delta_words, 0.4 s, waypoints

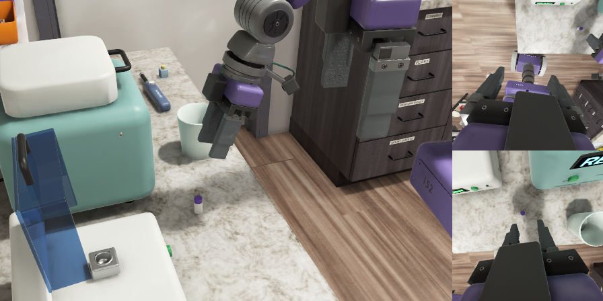R -13 482 712, -33 93 -16, -39 1 92, 40. L 135 259 468, 0 100 0, -18 0 98, 94. Camera 607, 1 57 82, 100 -2 0

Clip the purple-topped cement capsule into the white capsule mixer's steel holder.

R left 23 down 79 near 28 tipnear 2 ccw 3 tipleft 6 L right 0
